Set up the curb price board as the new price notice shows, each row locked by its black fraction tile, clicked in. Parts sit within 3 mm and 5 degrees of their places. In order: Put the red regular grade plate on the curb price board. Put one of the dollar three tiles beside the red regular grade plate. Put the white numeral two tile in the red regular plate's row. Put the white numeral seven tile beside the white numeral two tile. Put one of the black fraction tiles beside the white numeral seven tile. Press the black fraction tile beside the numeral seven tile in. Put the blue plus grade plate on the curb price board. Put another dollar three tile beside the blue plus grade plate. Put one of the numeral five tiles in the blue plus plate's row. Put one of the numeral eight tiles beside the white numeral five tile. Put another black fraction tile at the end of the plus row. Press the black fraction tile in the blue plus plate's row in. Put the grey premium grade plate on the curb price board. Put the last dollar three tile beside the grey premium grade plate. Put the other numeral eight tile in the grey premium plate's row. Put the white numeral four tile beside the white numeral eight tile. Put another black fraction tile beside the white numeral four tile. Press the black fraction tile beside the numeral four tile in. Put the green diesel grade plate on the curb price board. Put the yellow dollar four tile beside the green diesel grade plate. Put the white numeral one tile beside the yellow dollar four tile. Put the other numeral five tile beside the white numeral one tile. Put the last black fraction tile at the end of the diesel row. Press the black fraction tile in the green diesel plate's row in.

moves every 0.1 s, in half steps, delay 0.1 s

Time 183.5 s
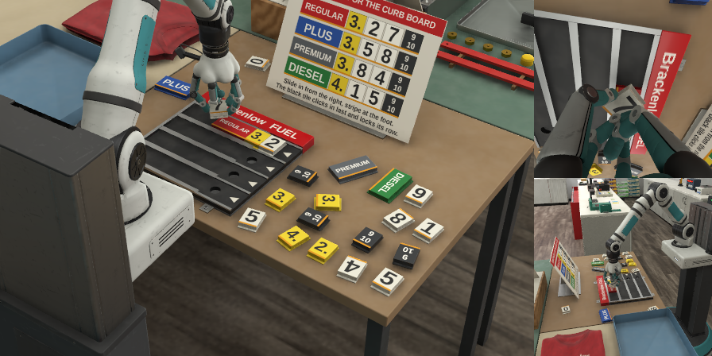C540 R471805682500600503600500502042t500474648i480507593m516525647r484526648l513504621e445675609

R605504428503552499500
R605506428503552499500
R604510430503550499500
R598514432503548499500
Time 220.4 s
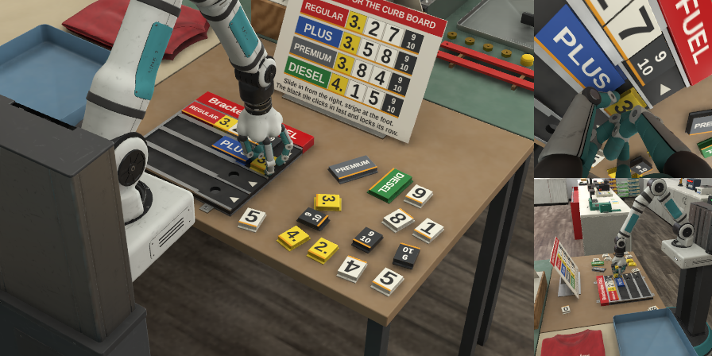C540 R491817650505600504581499441047t500478647i480507593m519530647r480530647l513504621e455671600

R470502523494500503500
R464500526
R460500529t500502499m500493498r502493499
R467500521t500503499m500489498r503490499
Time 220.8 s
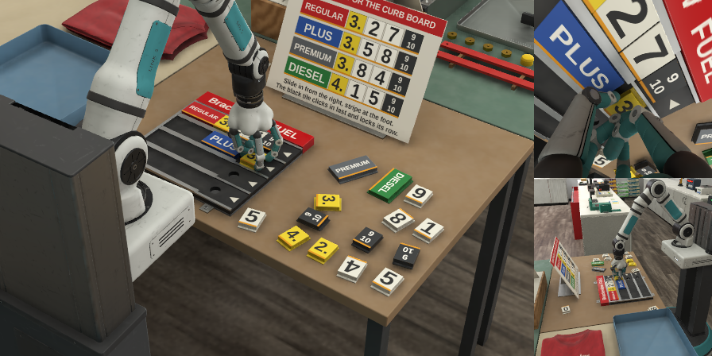C540 R484818655502600500581498441047t500478647i480507593m519531647r480530647l513504621e452673604

R480500512t500505498m500486496r504486497
R491500504t500509497m499483496r505484496
Rt500513495m498482494r505483494
Rt500517493m497482494r504483493
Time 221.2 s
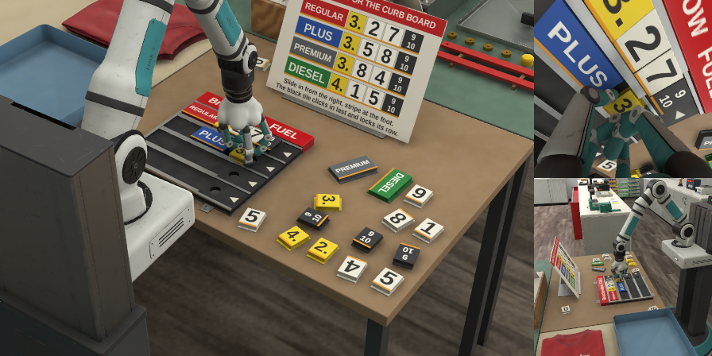C540 R480817658502600500581498441046t500474649i480507593m520527647r481527648l513504621e450673604

hold
Rt500491500m500503500r498502499
Rt500488497m500505499r496504499
Rt500489496m500507499r495505499
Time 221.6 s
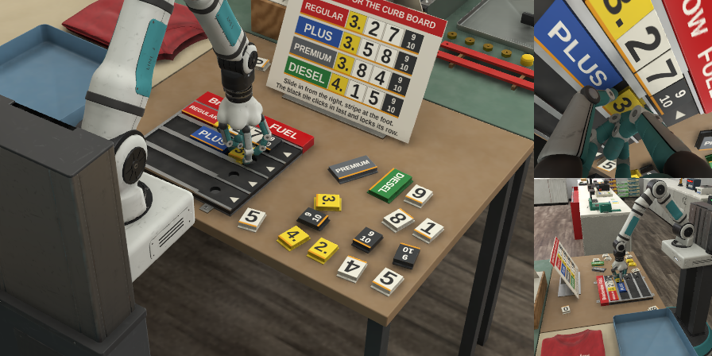C540 R480817658502600500581498441046t500473649i480507593m520526647r481527647l513504621e450673604

Rt500488495m500504499r497503499
Rt500483497m501500500r501500500
Rt500488502m500497501r502498501
Rt500496504
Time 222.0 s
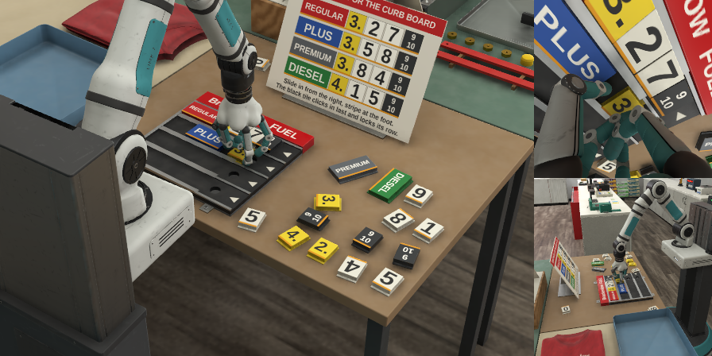C540 R480818658502600500581498441065t500454644i480507593m521531646r478530646l513504621e450673604

Rt500502504
Rt500504502r501499500
Rt500506501
Rt500509500
